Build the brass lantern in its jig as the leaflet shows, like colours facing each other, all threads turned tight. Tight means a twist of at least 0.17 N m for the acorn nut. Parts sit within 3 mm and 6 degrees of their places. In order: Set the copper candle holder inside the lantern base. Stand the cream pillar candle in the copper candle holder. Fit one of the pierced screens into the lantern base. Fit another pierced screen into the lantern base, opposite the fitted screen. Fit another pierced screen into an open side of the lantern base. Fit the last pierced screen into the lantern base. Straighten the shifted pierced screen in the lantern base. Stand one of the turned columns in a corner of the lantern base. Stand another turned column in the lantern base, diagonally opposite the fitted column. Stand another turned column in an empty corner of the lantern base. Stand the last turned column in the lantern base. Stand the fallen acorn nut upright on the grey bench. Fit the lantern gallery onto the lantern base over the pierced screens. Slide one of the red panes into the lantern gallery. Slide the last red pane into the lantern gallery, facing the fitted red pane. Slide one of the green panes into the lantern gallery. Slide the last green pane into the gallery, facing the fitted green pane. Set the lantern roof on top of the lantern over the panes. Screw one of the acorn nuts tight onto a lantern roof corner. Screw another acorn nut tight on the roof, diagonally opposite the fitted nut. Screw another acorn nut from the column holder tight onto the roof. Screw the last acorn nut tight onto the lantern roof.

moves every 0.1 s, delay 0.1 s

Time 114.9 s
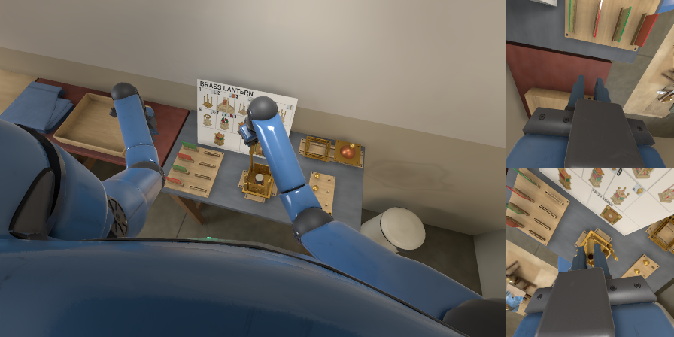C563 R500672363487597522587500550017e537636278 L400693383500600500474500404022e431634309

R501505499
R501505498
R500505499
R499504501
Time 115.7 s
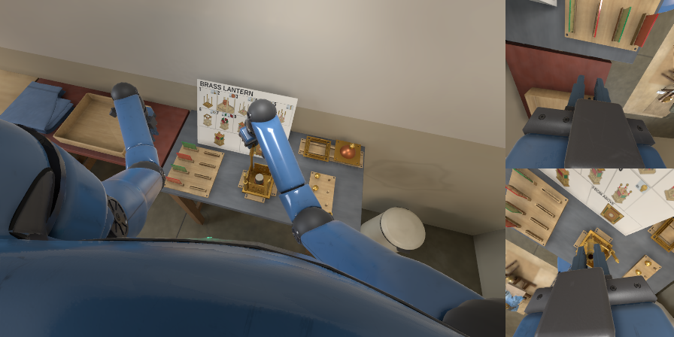C563 R499676363488597520587500550017e536636279 L400693383499600500474500404022e431634309

hold
hold
hold
R500503502498500499500
R498507504495500497500
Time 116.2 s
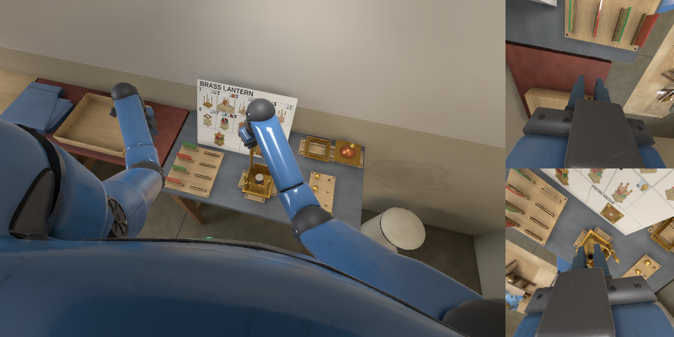C563 R499677363489597520587500550017e536635279 L400693383499600500474500404022e431634309

R498511504494500496500
R498515503495500497500
R499523502497500498500
R500530501
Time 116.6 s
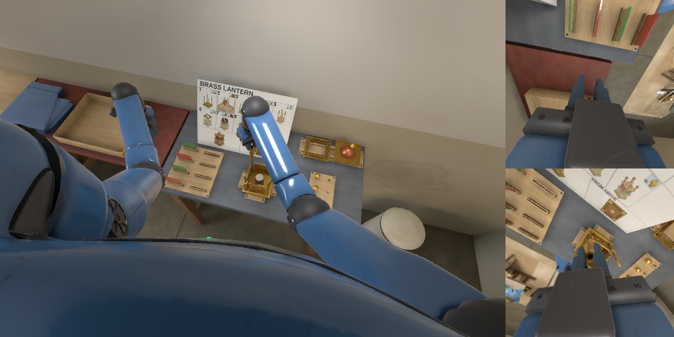C563 R498683365494599511587500550017e533631284 L400693383500600500474500404022e431634309

R500535500
R500538500
R500539500
R500537500
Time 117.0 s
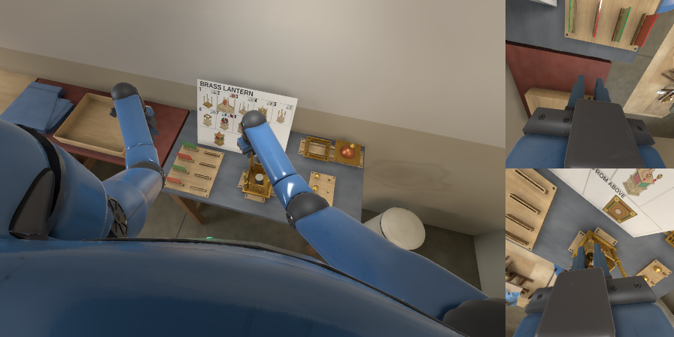C563 R498700365495599511587499550017e533630286 L400693383499600500474500404022e431634309

R500528500
R500517500
R501509500
R501504500
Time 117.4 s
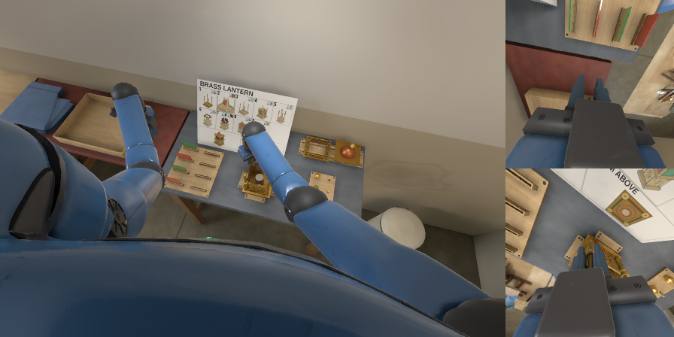C563 R498711365494599511587499550017e531627289 L400693383499600500474500404022e431634309

R500502500
hold
hold
R500500500500500500510
hold
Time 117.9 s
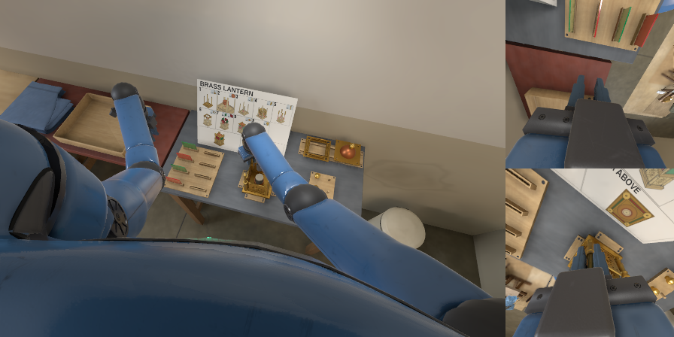C563 R498712365494599511587499550017e531626290 L400693383499600500474500404022e431634309

hold
hold
hold
hold
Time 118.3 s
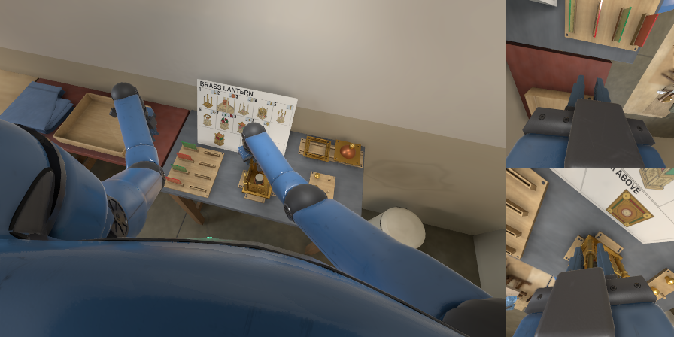C563 R498712365494599511587499550027e531626290 L400693383499600500474500404022e431634309

R500490499
R501478499
R501464500
R501453499
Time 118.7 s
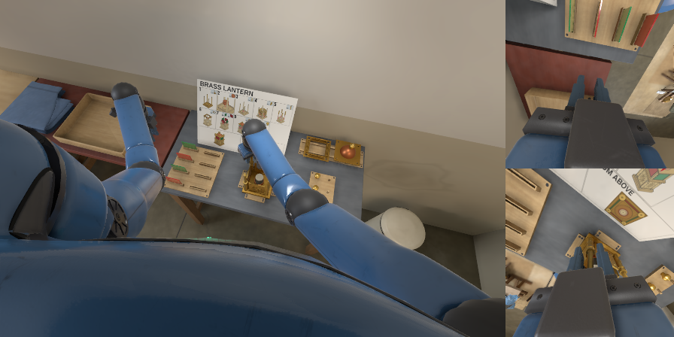C563 R498705365494599511587499550027e532628287 L400693383500600500474500404022e431634309

R505449496
R511453491499500500507
R523467482
R534484474
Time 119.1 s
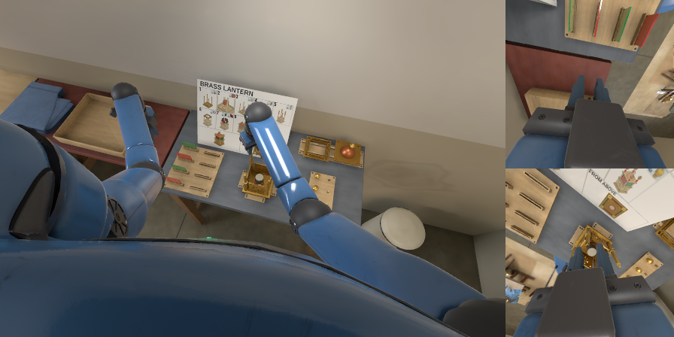C563 R502684362494599511587500550027e535632283 L400693383500600500474500404022e431634309

R540500470
R541510468
R541515468
R540516469
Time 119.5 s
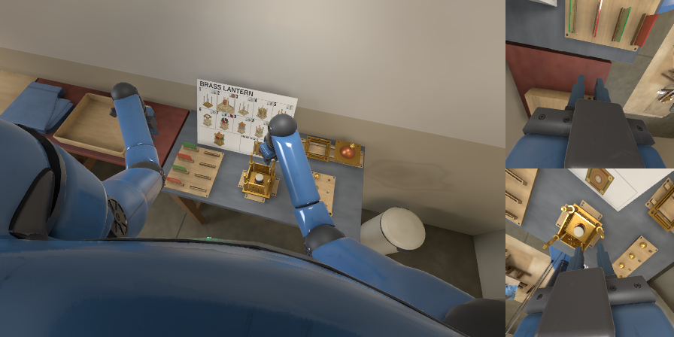C563 R519685349494599511587500550033e544642269 L400693383500600500474500404022e431634309

R540515469
R540515470
R541515470
R541514469
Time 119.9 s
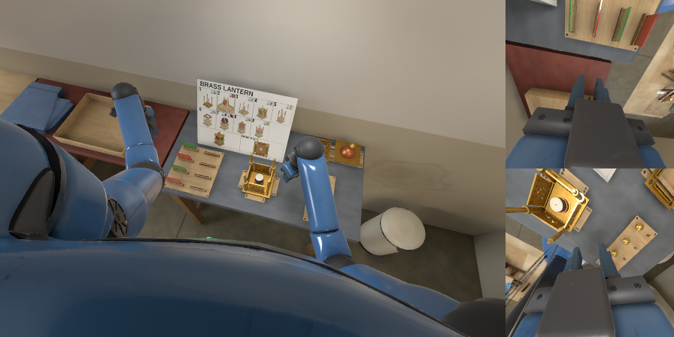C563 R537692335494599511587500550034e552648253 L400693383500600500474500404022e431634309

R540514469
R540515469
R540515469
R540515469
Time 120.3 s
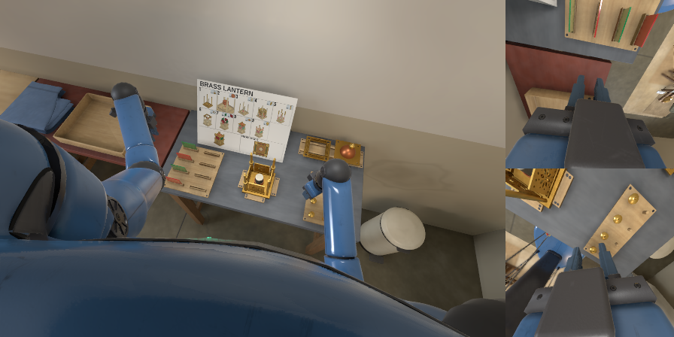C563 R555698321494599511587500550034e555651238 L400693383500600500474500404022e431634309

R539515470
R537515472
R528515479
R516515488
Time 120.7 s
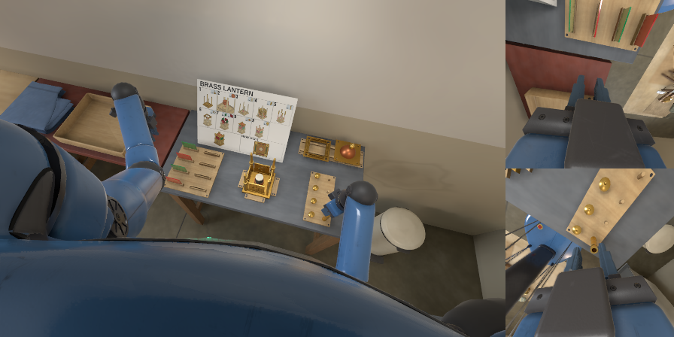C563 R572705308494599511587500550034e554650226 L400693383500600500474500404022e431634309

R507509495
hold
hold
hold
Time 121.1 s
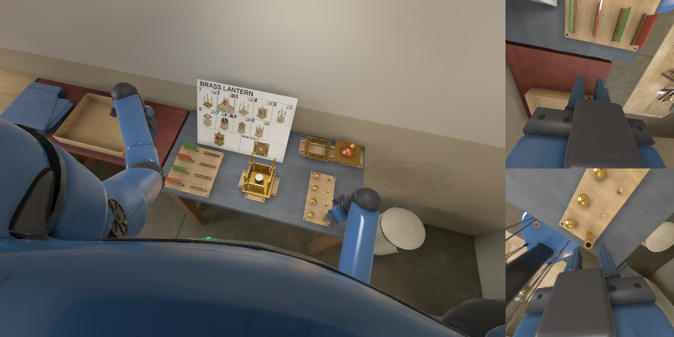C563 R575708306494599511587500550034e553650224 L400693383499600500474500404022e431634309

R500500500
hold
hold
R499505500
R499510499
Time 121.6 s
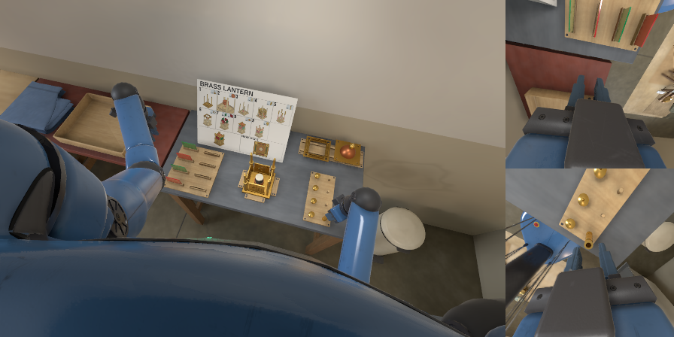C563 R575708306494599511587500550034e553650224 L400693383499600500474500404022e431634309

R500511499499500501500
R500510499
R500506500
hold
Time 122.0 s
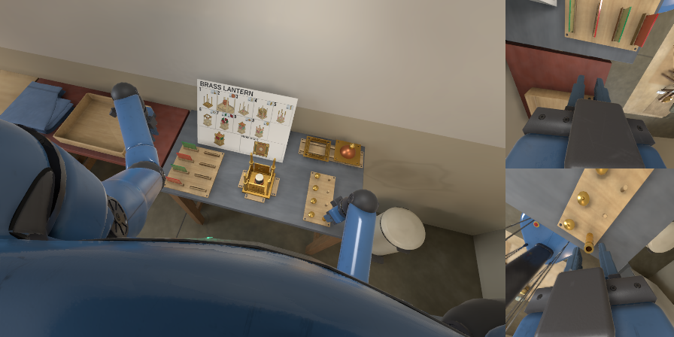C563 R575713306493599510587501550034e553650225 L400693383499600500474500404022e431634309

hold
R500500500500500500466
hold
hold
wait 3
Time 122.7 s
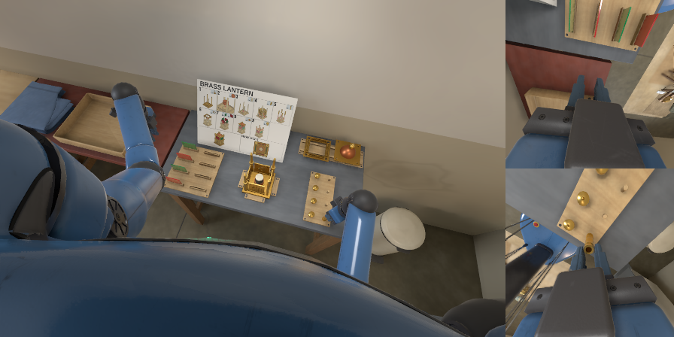C563 R575713306493599510587501550017e553650225 L400693383499600500474500404022e431634309

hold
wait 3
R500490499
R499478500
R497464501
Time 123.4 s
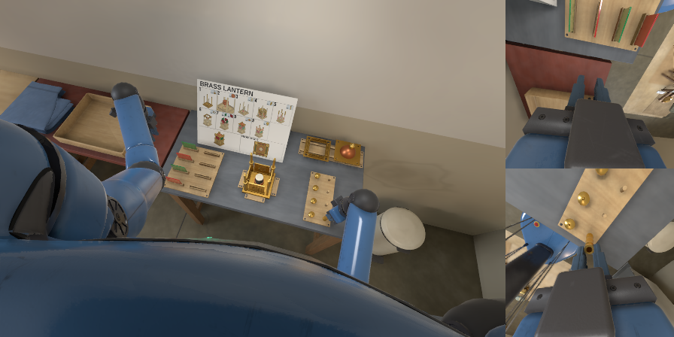C563 R575710306493599510587501550017e553650224 L400693383499600500474500404022e431634309

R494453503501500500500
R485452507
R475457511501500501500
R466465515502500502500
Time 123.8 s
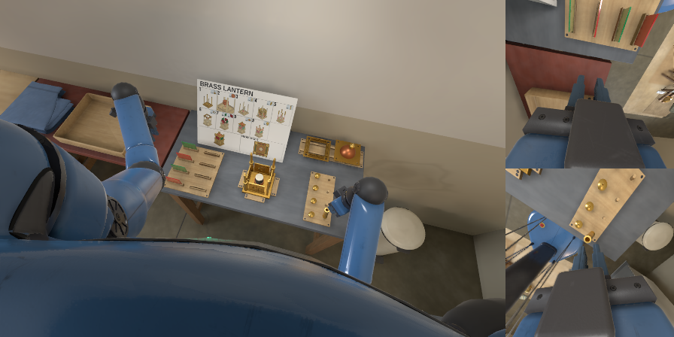C563 R568689309493599512587500550000e554651227 L400693383499600500474500404022e431634309

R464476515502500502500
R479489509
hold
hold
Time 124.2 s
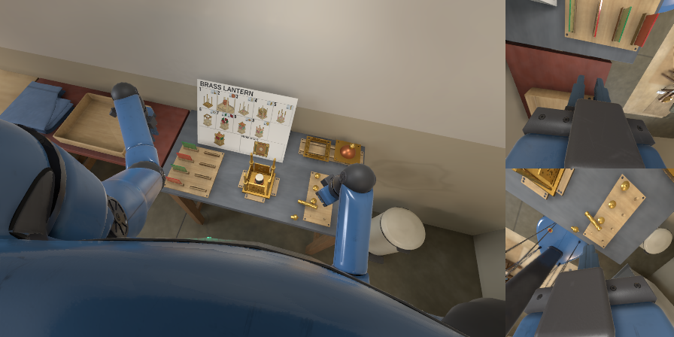C563 R559682313492599513587500550000e555651230 L400693383500600500474500404022e431634309

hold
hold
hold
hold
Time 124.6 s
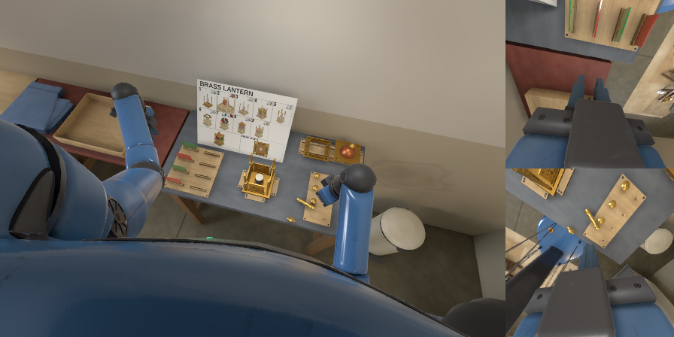C563 R558682313492599513587500550000e555651230 L400693383499600500474500404022e431634309

hold
R498505503503497501500
R497511507506494503534
R495520510508492505500
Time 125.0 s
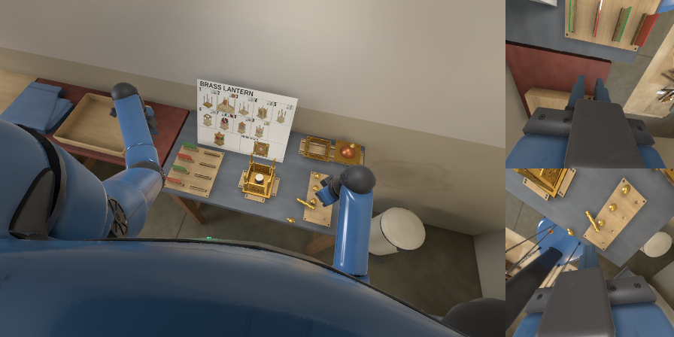C563 R558684314490598516585500553000e555651230 L400693383500600500474500404022e431634309

R494527513509490507500
R494530514510489508500
R493531513510489508500
R492531513510489508500
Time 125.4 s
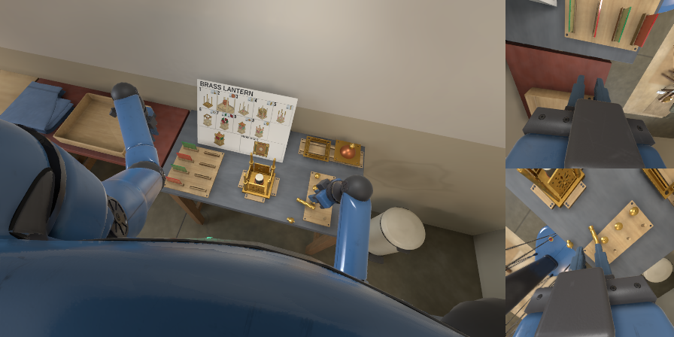C563 R555696320476593527576501565029e554651227 L400693383499600500474500404022e431634309

R493531513510489509500
R493531513509489510500
R494531511508489509500
R496526508506492506500
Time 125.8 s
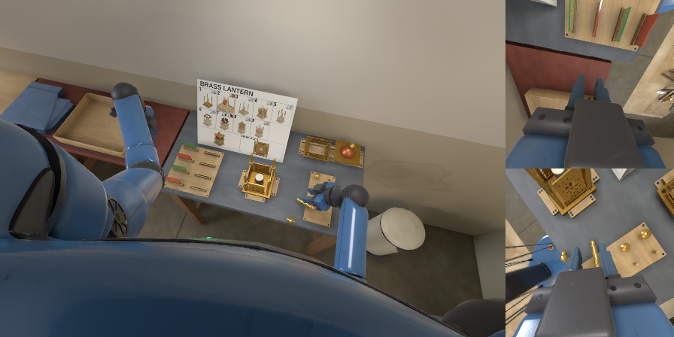C563 R552710326458585533563501577034e555651229 L400693383499600500474500404022e431634309

R497520504503496504500
R499510502
R500503500501500500500
hold
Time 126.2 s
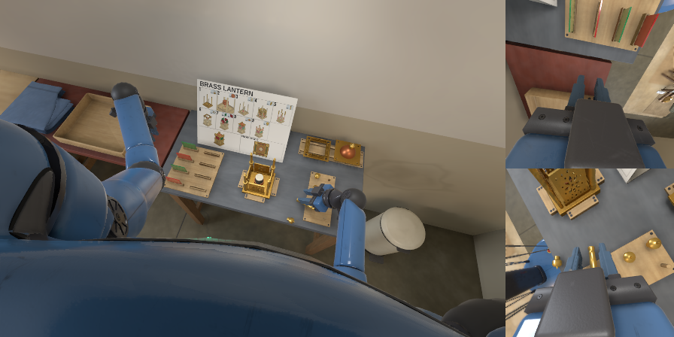C563 R551717328452581534559500581034e556651233 L400693383499600500474500404022e431634309

hold
hold
hold
hold
R500506500
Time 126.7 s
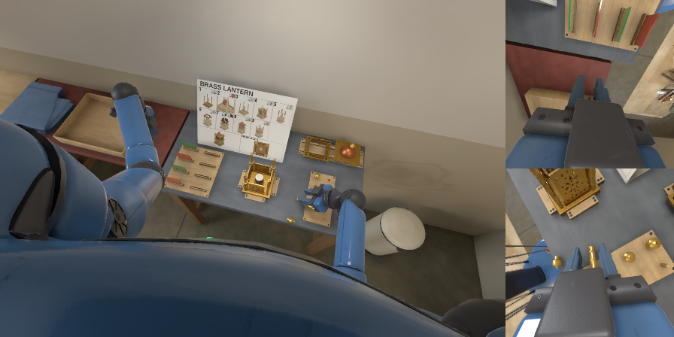C563 R551718327452581535559500581034e556651233 L400693383499600500474500404022e431634309

R500512499
R500516499500500499500
R500518500
R500519500
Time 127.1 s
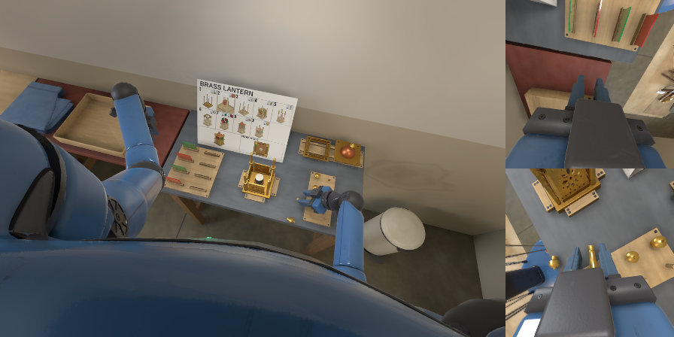C563 R551722327453581535559500581034e556651234 L400693383499600500474500404022e431634309

R500517499500499499500
R500512499
R500507500
hold
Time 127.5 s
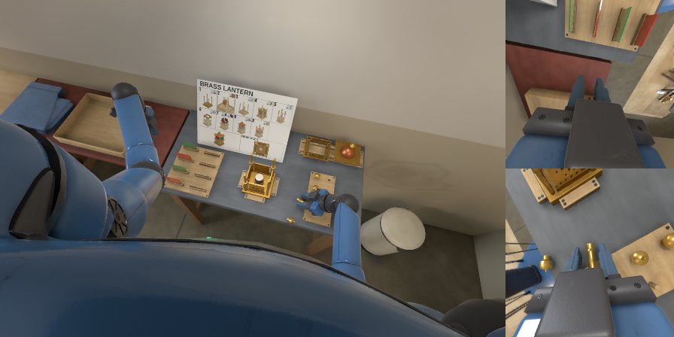C563 R551730327453581534558499582034e557651236 L400693383499600500474500404022e431634309

hold
R500499500500500500466
hold
hold
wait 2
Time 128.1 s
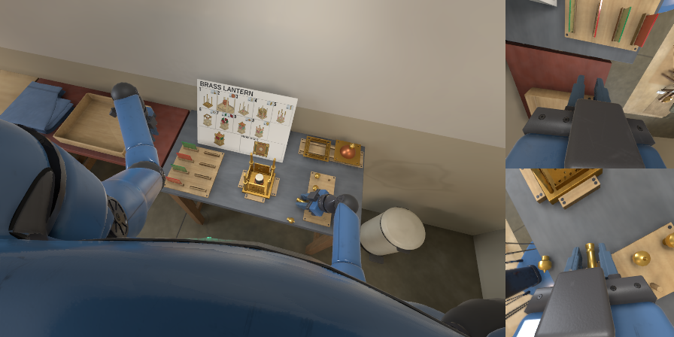C563 R551730327453581534558499582034e557651237 L400693383499600500474500404022e431634309

hold
hold
hold
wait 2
R501490499
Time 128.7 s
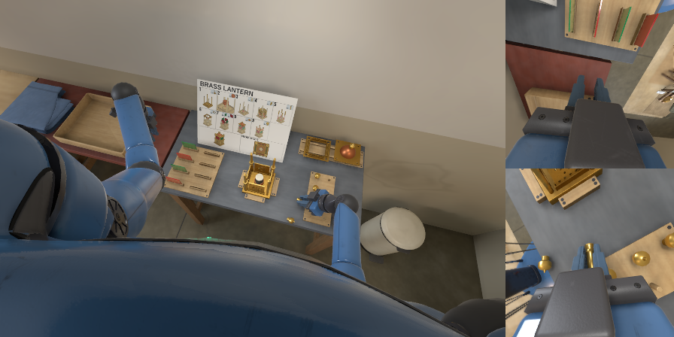C563 R551730327453581534558499582016e557651237 L400693383499600500474500404022e431634309

R502479499499501499500
R507469497496501495500
R513466494493501491500
R518476493491502487500
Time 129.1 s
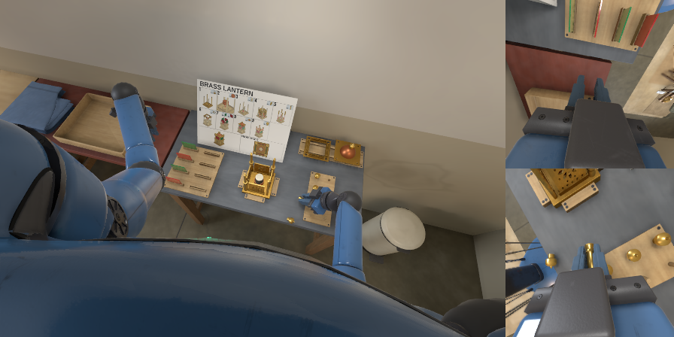C563 R552722326456584532559499581016e556651234 L400693383499600500474500404022e431634309

R520490492489502486500
R521498492488502486500
R522501491488502485500
R522503491488502485500
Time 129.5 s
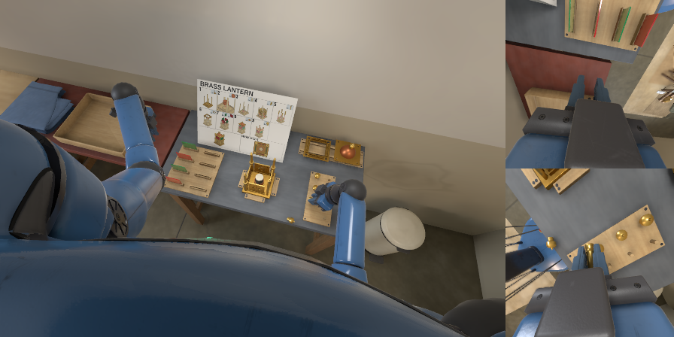C563 R561716323476595519561500579016e556651235 L400693383500600500474500404022e431634309

R521505491488502485500
R521505490489502486500
R521506490488502486500
R521506490488502486500
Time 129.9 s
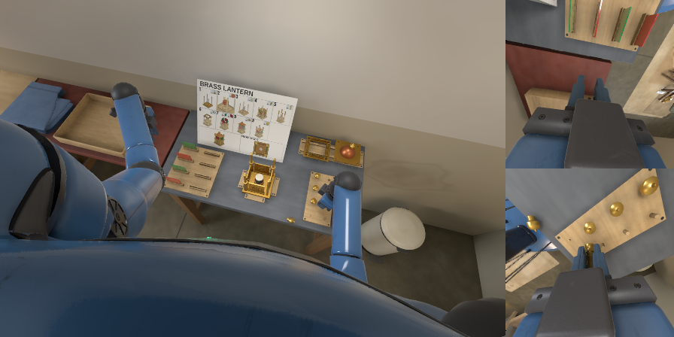C563 R571718319498600502563500577016e557650239 L400693383499600500474500404022e431634309

R521506491488502486500
R521507491488502486500
R520507490487503486500
R520506490487503486500
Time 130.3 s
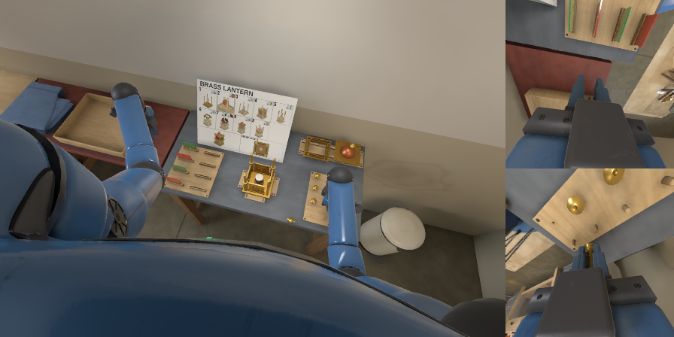C563 R580721314519597483566500575016e558649247 L400693383499600500474500404022e431634309

R520506490488502486500
R520507490488502487500
R520508491488502487500
R515510493490502490500
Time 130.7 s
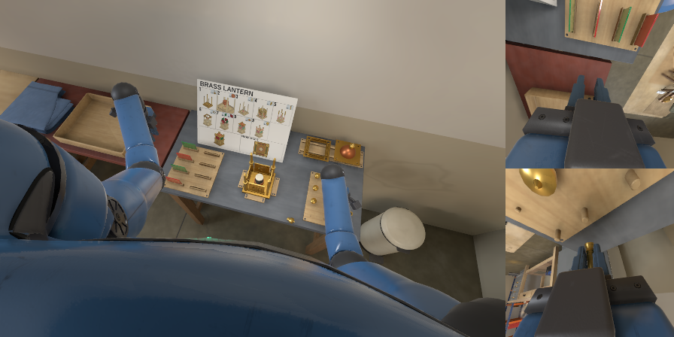C563 R589724310537585464569501572016e558647256 L400693383499600500474500404022e431634309

R509511496493501494500
R505507498497500497500
hold
hold
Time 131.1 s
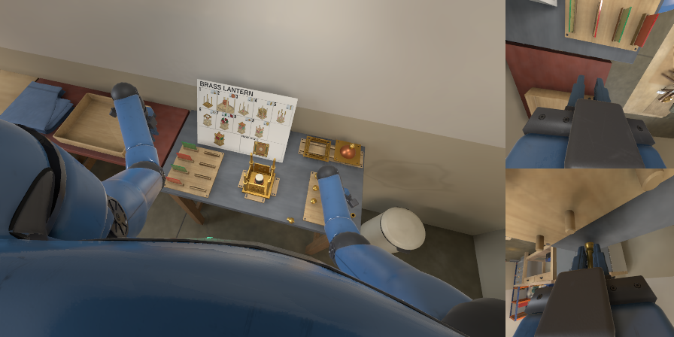C563 R594728308546576454570501571016e559644266 L400693383499600500474500404022e431634309

hold
hold
hold
hold
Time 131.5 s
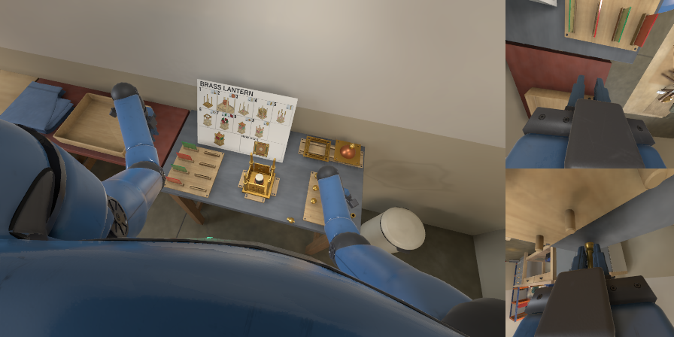C563 R594728308546576454570501571016e559644266 L400693383499600500474500404022e431634309

hold
hold
R499500500
R498501500498501499500
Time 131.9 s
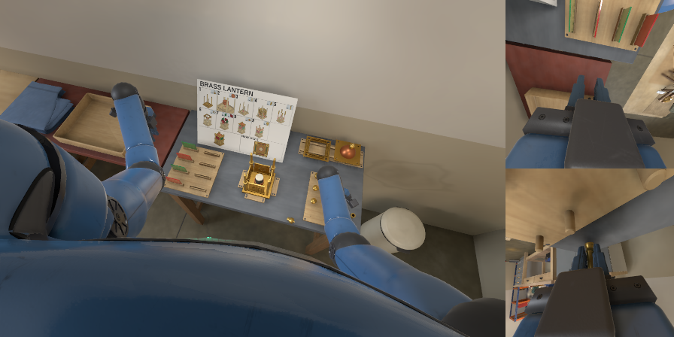C563 R594728308546576454570501571016e559644266 L400693383499600500474500404022e431634309

R498501501497501498500
R499502502
R499504501
hold
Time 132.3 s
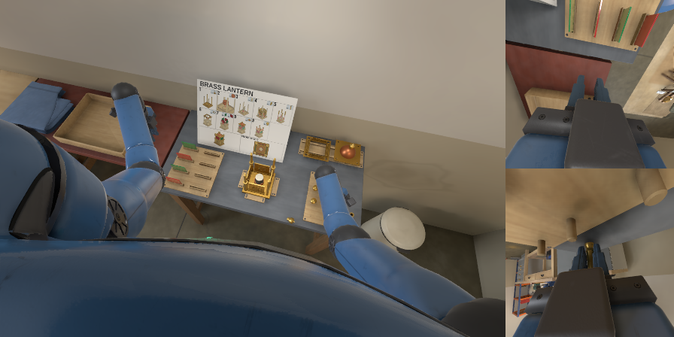C563 R593730308546574452571502570016e559643269 L400693383499600500474500404022e431634309

hold
hold
R500500499500500500510
hold
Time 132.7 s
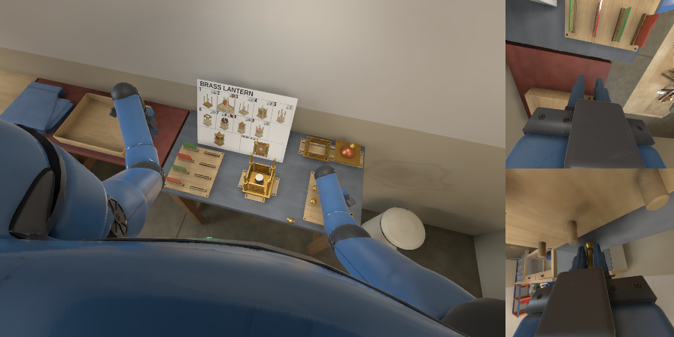C563 R593730308546574452571501570016e559642270 L400693383499600500474500404022e431634309

hold
hold
hold
hold
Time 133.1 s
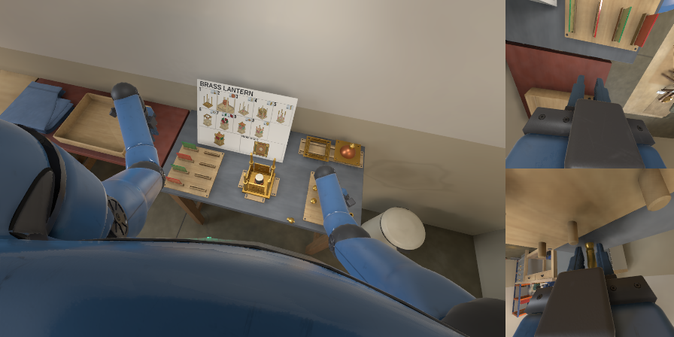C563 R593730308547574452571501570026e559642270 L400693383499600500474500404022e431634309

hold
hold
hold
hold
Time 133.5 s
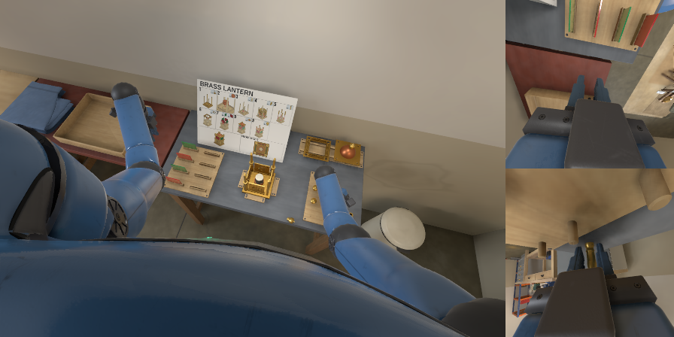C563 R593730308547574452571501570026e559642270 L400693383499600500474500404022e431634309

hold
hold
hold
hold
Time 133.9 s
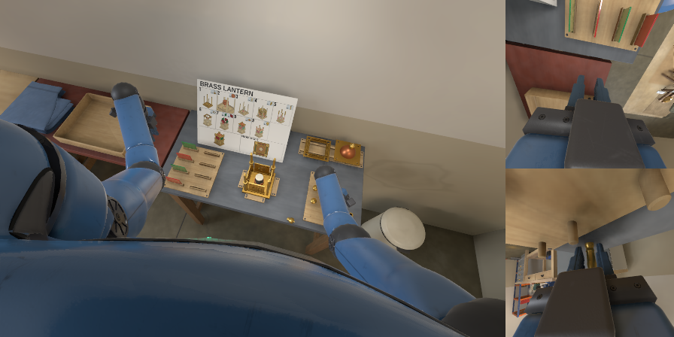C563 R593730308547574452571501570026e559642270 L400693383499600500474500404022e431634309

hold
hold
R501489500
R501476500
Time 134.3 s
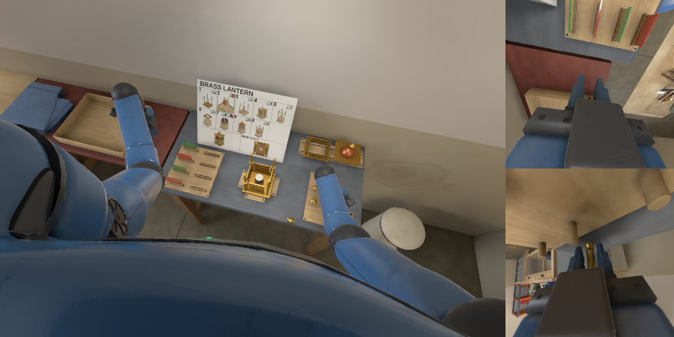C563 R593729308547574452571501570026e559642270 L400693383499600500474500404022e431634309

R500463499
R500455499
R500463499502501501500
R500478498504502504508
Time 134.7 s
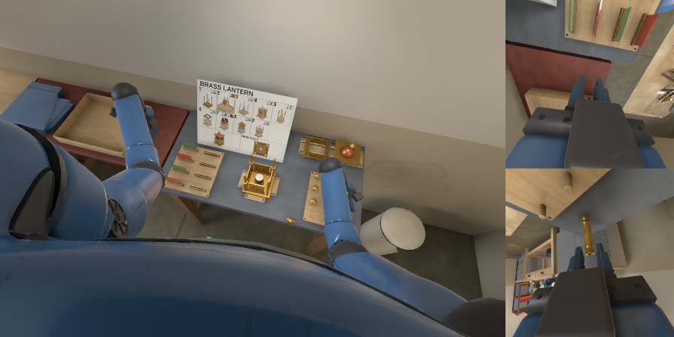C563 R593713308546575453571501570026e558646261 L400693383500600500474500404022e431634309

R501490497507503508500
R502496497511505511500
R502498498513505512500
R501499498514505511500
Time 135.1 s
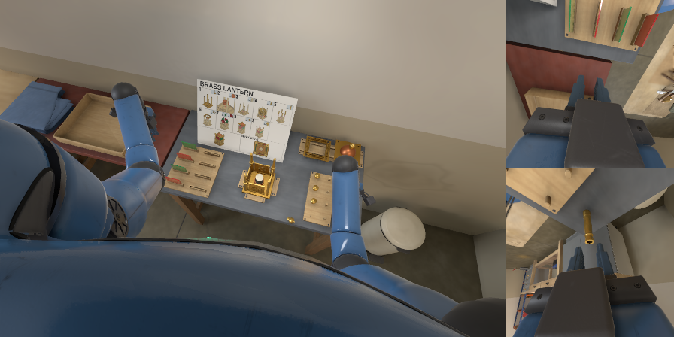C563 R594709307532586461575502566029e559648253 L400693383500600500474500404022e431634309

R501500497514505511500
R501500497514505511500
R501499498515505511500
R502499499515504510500
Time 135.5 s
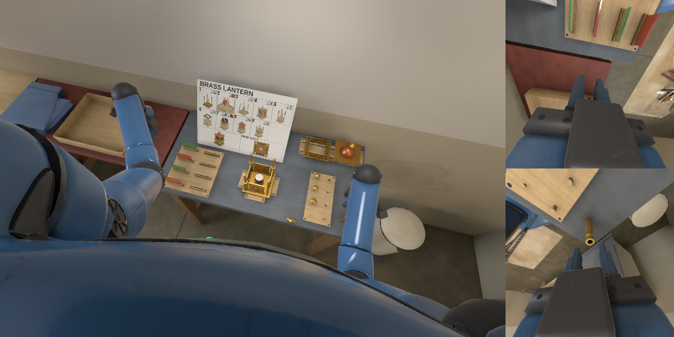C563 R594709306514597480580501561034e559650244 L400693383500600500474500404022e431634309

R502499499515504510500
R502499499515505510500
R502499498515505510500
R502500498515505509500
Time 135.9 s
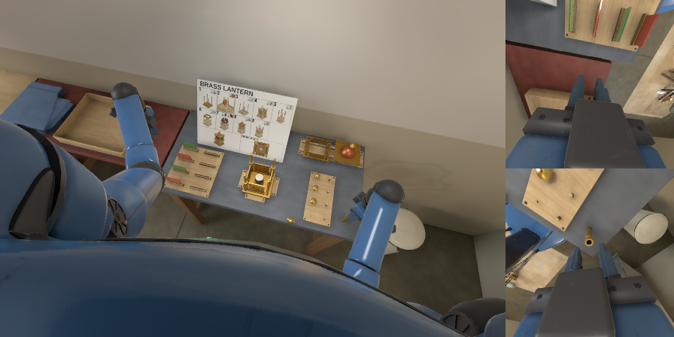C563 R595708306498600503584500555034e557651235 L400693383500600500474500404022e431634309

R501505499513504507500
R501508500510503505500
R501505500505502503500
hold
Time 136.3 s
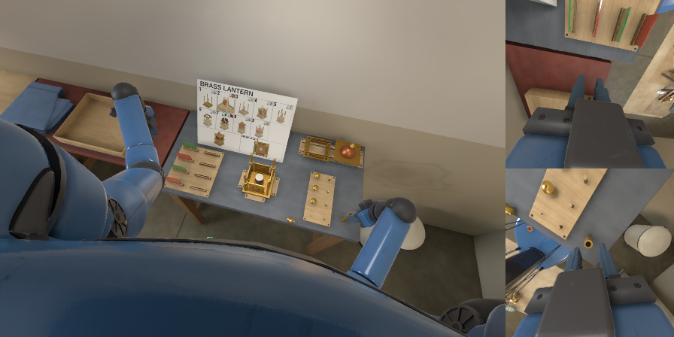C563 R596710306489597521587499550034e554651230 L400693383500600500474500404022e431634309

hold
R500500500500500500500
hold
hold
R499505500
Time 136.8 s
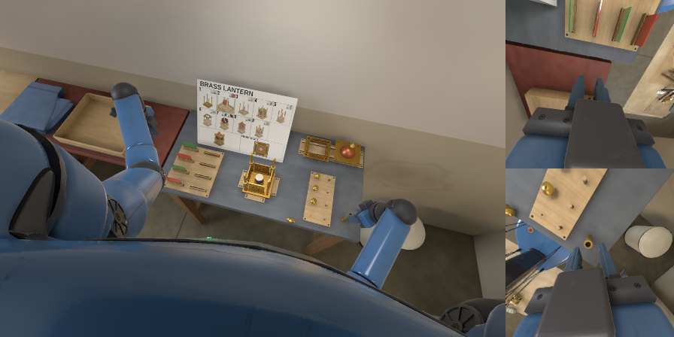C563 R596710306488597521587500550034e554651230 L400693383499600500474500404022e431634309

R497511500
R498512500
R499511500
hold
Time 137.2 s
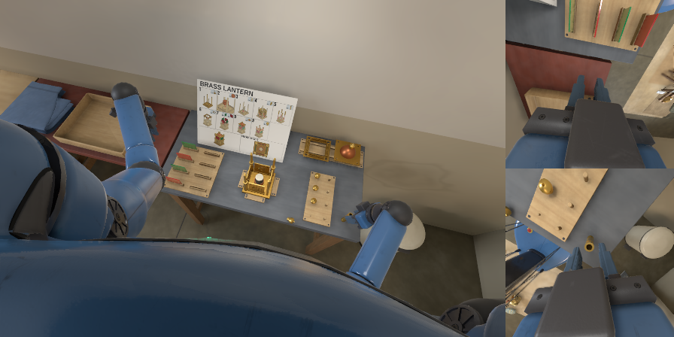C563 R595715306488597521587500550034e554651230 L400693383499600500474500404022e431634309

R500502500
R500500500
R500500500500500500466
hold
